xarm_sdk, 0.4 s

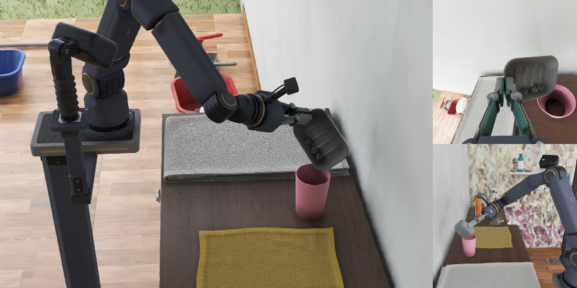R 549 -232 1158, 79 45 -43, 26 -87 -42, 3. Camera 305 -1432 1970, 4 81 -59, 100 -5 0
arm.set_servo_cartesian([548.9, -232.5, 1157.6, -135.5, -53.1, -21.4])
arm.set_gripper_position(27)

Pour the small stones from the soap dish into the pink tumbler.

arm.set_servo_cartesian([540.4, -247.7, 1157.8, -113.8, -54.3, -43.2])
arm.set_gripper_position(0)
